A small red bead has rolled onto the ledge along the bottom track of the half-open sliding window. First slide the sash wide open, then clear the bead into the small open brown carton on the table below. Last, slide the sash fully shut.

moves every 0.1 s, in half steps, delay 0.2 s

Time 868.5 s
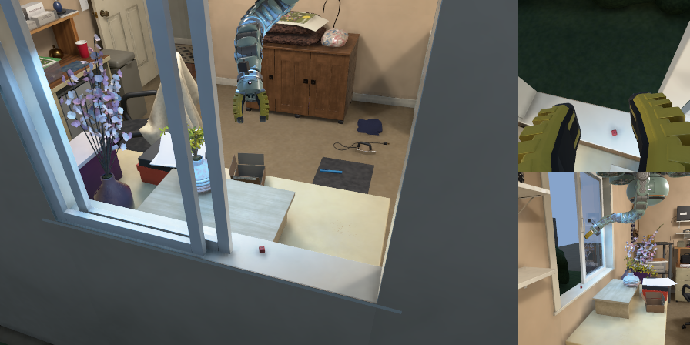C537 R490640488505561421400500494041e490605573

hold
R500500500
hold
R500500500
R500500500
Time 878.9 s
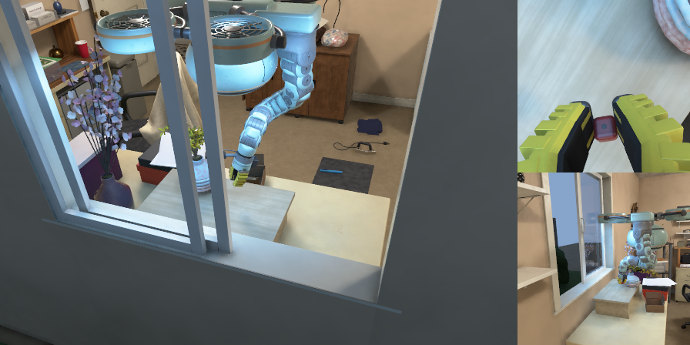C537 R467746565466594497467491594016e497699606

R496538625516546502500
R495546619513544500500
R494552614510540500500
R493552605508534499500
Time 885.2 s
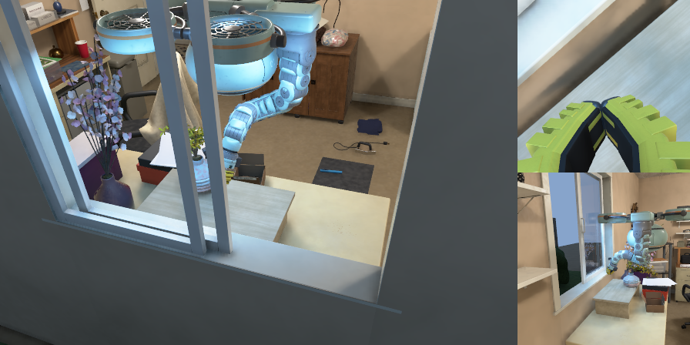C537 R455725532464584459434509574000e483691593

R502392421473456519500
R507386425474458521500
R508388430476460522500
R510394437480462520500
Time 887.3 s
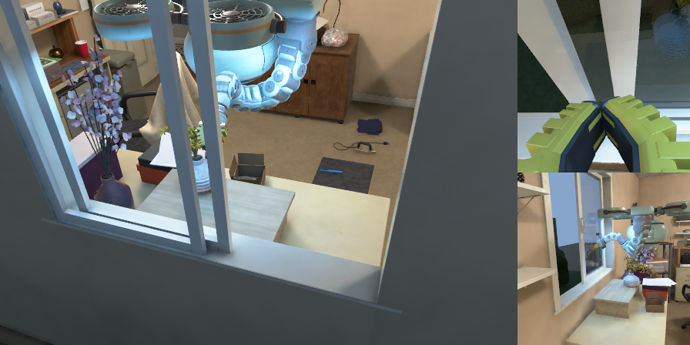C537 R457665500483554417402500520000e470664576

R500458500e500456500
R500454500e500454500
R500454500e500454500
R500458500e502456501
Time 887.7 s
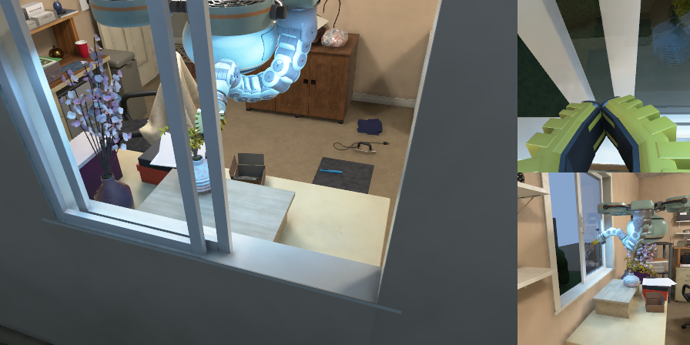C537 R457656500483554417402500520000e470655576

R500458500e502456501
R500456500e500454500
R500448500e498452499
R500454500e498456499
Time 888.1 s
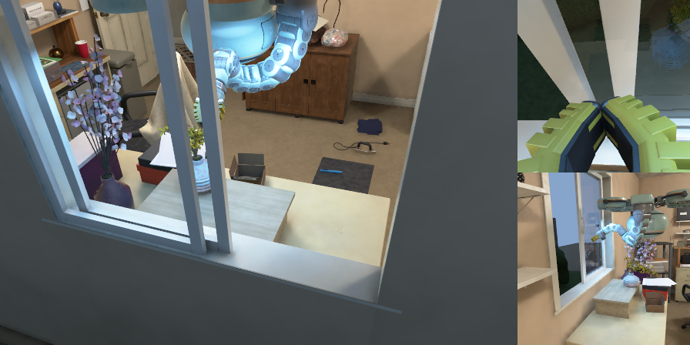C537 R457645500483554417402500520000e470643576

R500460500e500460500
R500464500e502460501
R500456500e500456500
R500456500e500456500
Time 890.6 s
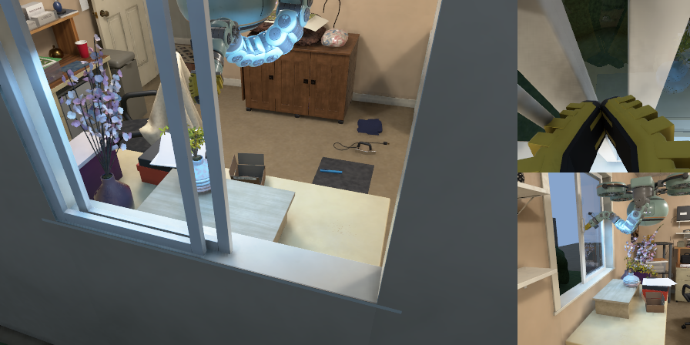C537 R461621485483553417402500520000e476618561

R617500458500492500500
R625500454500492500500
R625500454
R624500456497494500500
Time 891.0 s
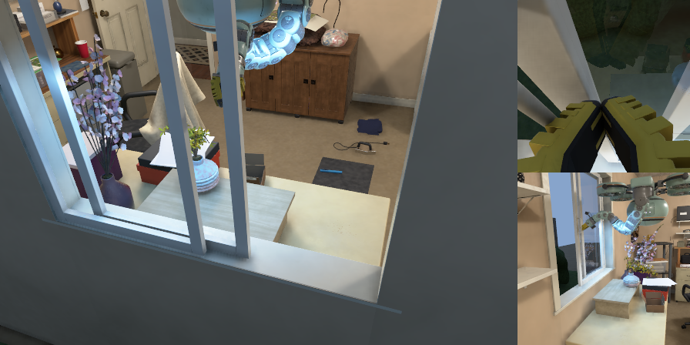C537 R476621480486553416401500517000e482619556

R624500456497492500500
R624500456
R623500457500492500500
R623500457500492500500
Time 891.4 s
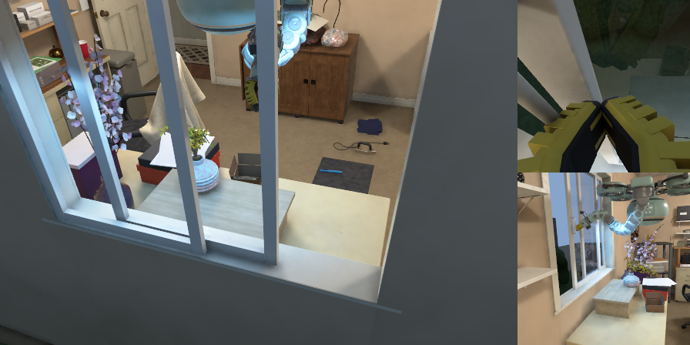C537 R498621472488552415401500514000e494620548

R621500459498492499500
R623500460498492499500
R620500461497492500500
R622500462497492500500
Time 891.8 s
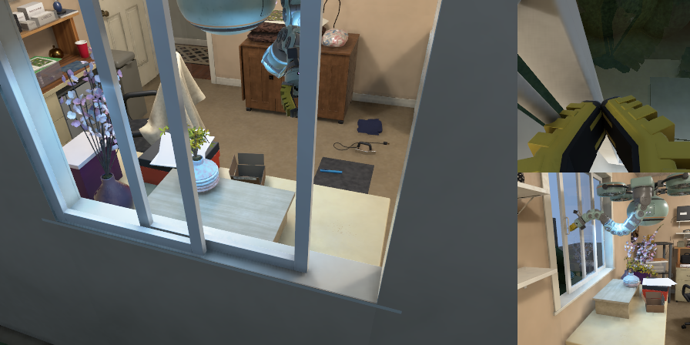C537 R521622464491552415401500510000e511619539

R619498462497492500500
R618498464498492499500
R611498466498492499500
R592498474
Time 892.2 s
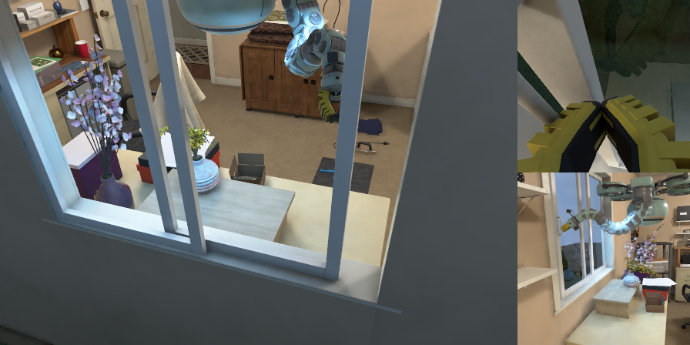C537 R542622456494551414400500507000e531618533

R572498482498494499500
R553498490
R543500493
R531500499
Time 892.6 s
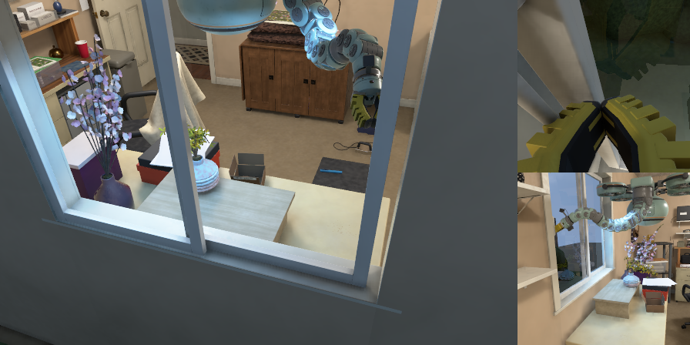C537 R559622450496550414400500505000e549614530

hold
R515500504500496500500
hold
hold
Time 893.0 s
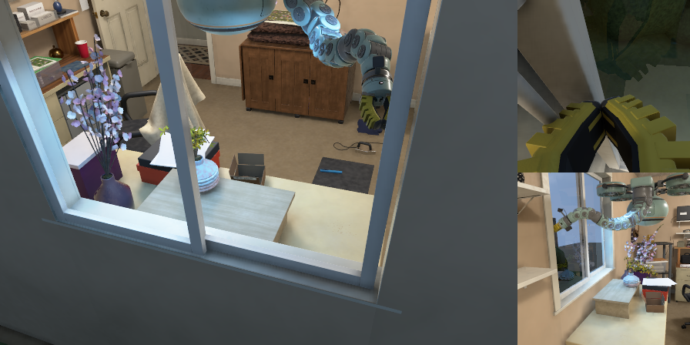C537 R563622449496550414400500505000e553612530

hold
R519500502
R522500501
R526500499
R526500499
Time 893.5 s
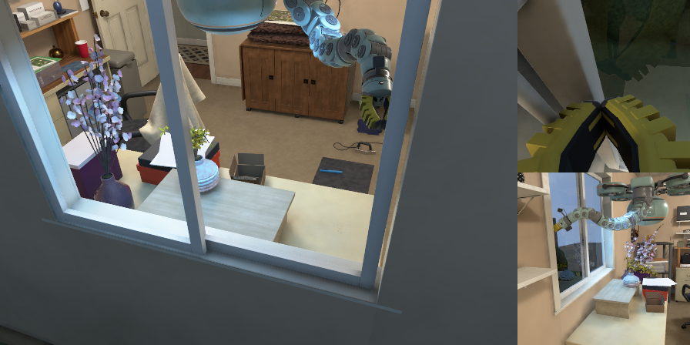C537 R563622449496550414400500505000e553612530

R524500501
R522500501
hold
R523500500
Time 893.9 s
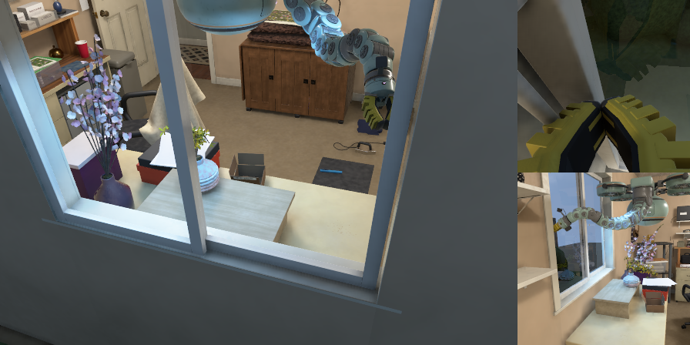C537 R564622448496550414400499505000e554611530

R522500501
R524500501
hold
R523500500
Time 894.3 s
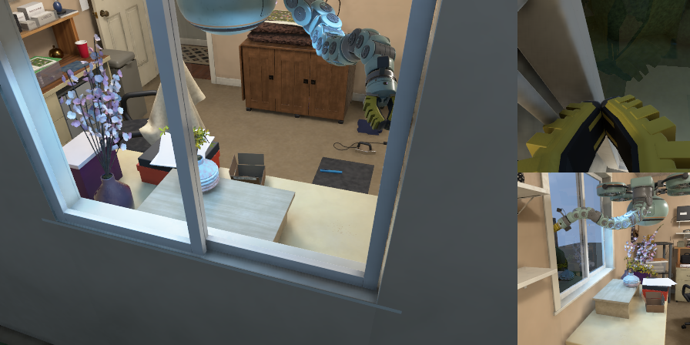C537 R565622448496550413400499504000e555611530

R522500501
R522500501
R522500501
R524500501
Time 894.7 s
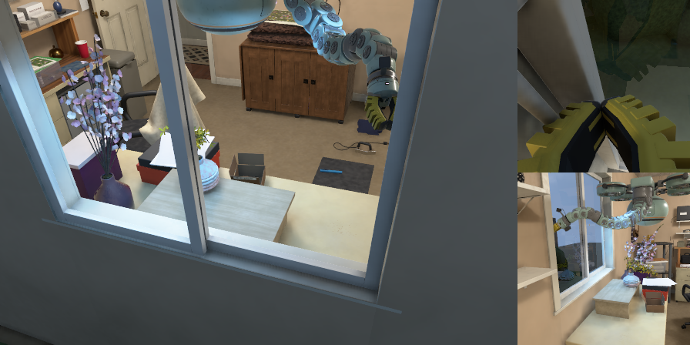C537 R566622448496550413400499504000e556611530

R527500501
R530500497
R500498500500500500500
hold
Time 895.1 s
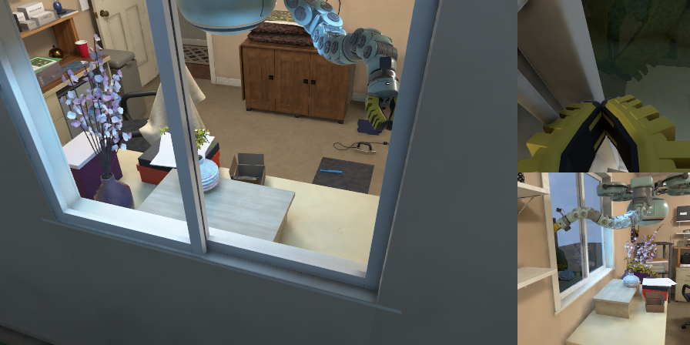C537 R566622448496550413400499505000e557610530

hold
hold
R503500500
hold
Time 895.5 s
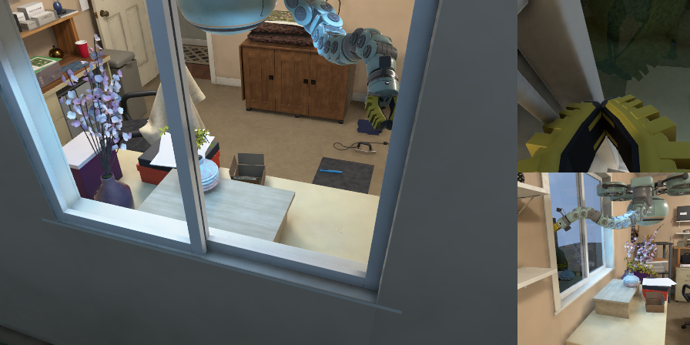C537 R566621448496550413400499505000e556610530

R499500504500500500540
R490500520500500500540
R483500542500500500540
R484504561500500500540
R491502571500500500540e445522533
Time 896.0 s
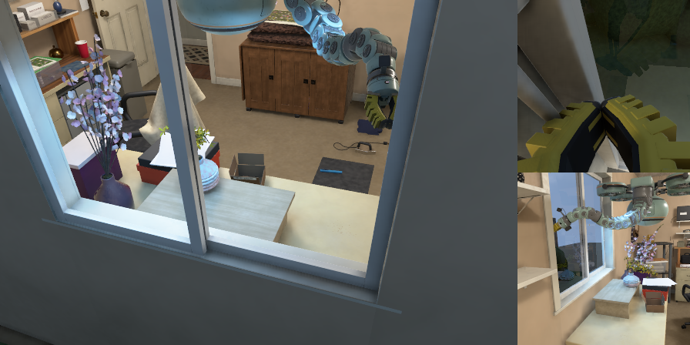C537 R566621449496550413400500505000e555612531

R495502576502500501540
R492502577502500501540
R488506576503500500540e445504523
R488506566503502500540e454498521
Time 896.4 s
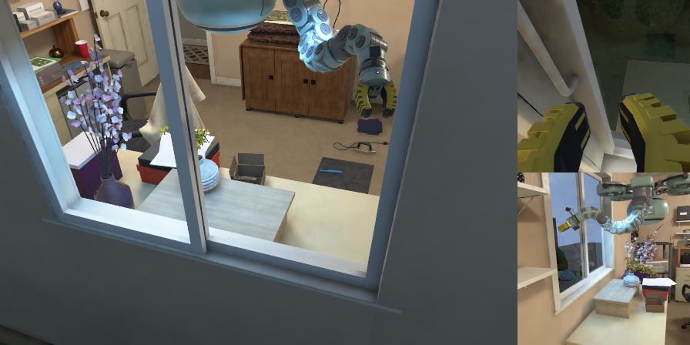C537 R563621465496549413400499504035e541618538

R489506552502502501539e468498516
R494502528
hold
R497502500
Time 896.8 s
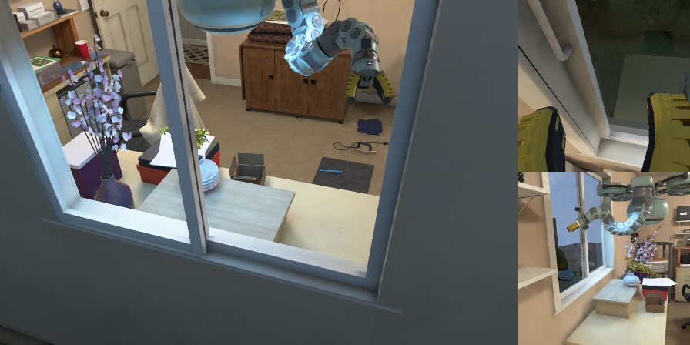C537 R562621478496549413400500504069e534618542

hold
hold
R498500499
hold
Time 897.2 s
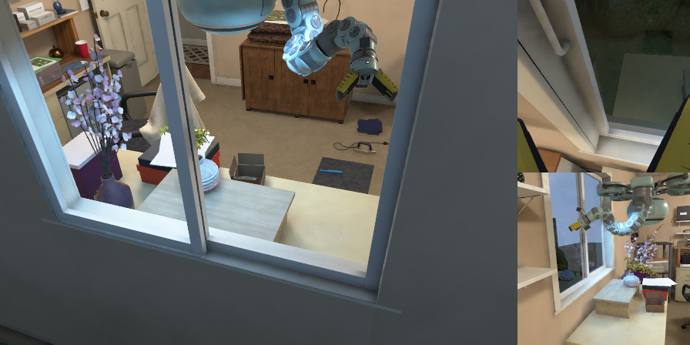C537 R561621479496549413400499505087e534618542

R498500499
hold
hold
hold
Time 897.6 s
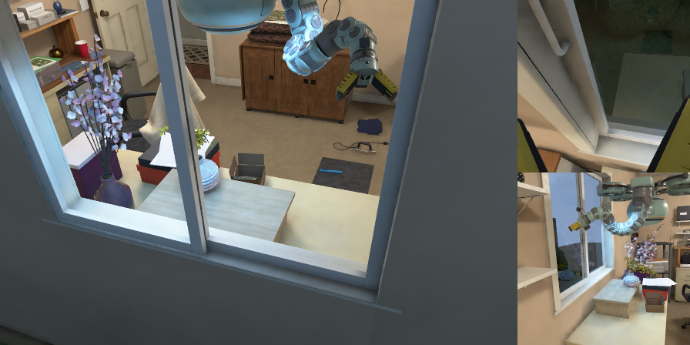C537 R561621478496549413400499505087e534618542

hold
hold
hold
hold
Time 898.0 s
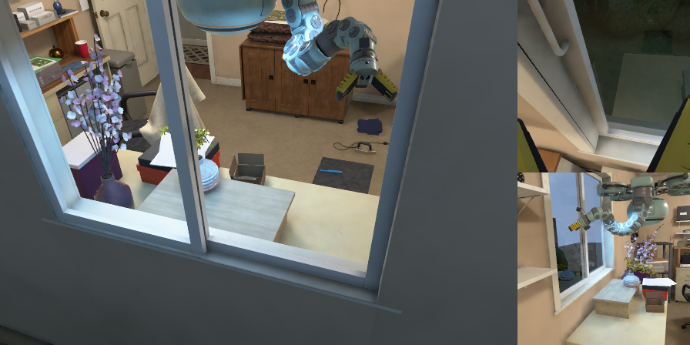C537 R561621478496549413400499505087e534618542

done
